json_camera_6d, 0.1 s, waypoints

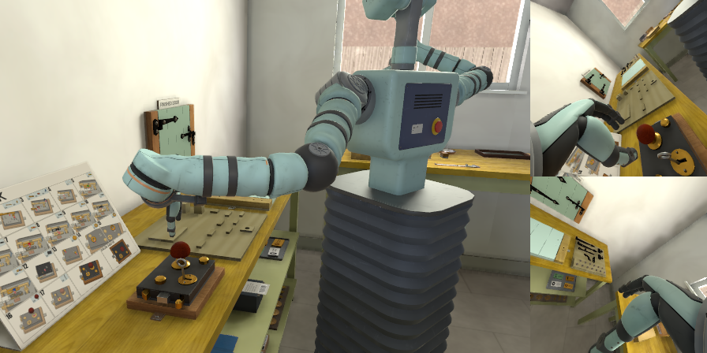R 495 -362 1586, -2 96 26, -60 -22 77, 81, tips 13 -10 103, 18 89 104, 3 90 105. L -193 100 780, -5 86 51, 12 51 -85, 40, tips 12 -13 104, 20 -66 105, 6 -66 105. Base. Camera 478, 2 -96 -27
{"right": {"position": [0.495, -0.362, 1.586], "rotation": [-0.797, 0.141, -0.587, -0.603, -0.222, 0.766], "gripper": 0.081, "thumb": [0.013, -0.010, 0.103], "index": [0.018, 0.089, 0.104], "middle": [0.003, 0.090, 0.105]}, "left": {"position": [-0.193, 0.100, 0.780], "rotation": [0.992, -0.012, 0.127, 0.115, 0.508, -0.853], "gripper": 0.040, "thumb": [0.012, -0.013, 0.104], "index": [0.020, -0.066, 0.105], "middle": [0.006, -0.066, 0.105]}, "base": [0.000, 0.000, 0.000]}

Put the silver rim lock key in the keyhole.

{"done": true}
